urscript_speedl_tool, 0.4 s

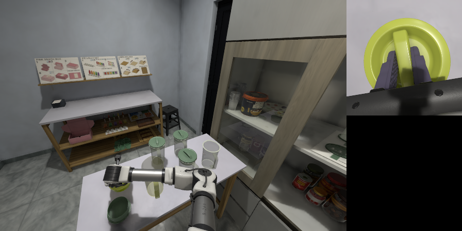R -295 641 447, -23 83 50, 90 0 43, 21. Base. Head 14 29. Camera 1472, 0 48 88, 100 0 0

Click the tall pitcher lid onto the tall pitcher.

speedl(in_tool([0.104, 0.014, -0.217, -0.02, 0.01, 0.04]), a=5)
rq_move(255)
set_base([0.000, 0.000, 0.000])
set_head([0.00, 0.00])
